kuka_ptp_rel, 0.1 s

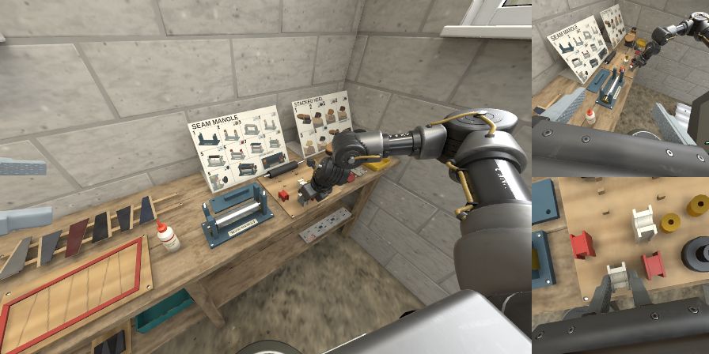R joints 102 51 -115 116 -57 -17 -43, 542 -312 861, 37 10 -92, 25 -97 0, 29. L joints 168 73 -126 141 -34 23 -56, 375 212 1217, 42 -75 -51, -88 -47 -3, 110. Torso joints 671. Base. Head -17 40. Camera 131 -25 1376, 73 -22 -65, -29 -96 0

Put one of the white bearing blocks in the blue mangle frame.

R: GRIP(0.5)
